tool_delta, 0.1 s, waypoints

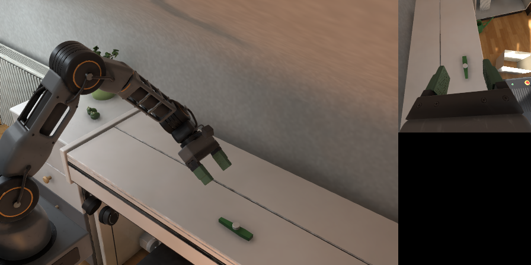R 45 782 940, 62 60 -51, -64 0 -77, 70. Camera 1761, 0 57 82, 100 0 0

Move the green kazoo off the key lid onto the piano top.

R468488538503506496500
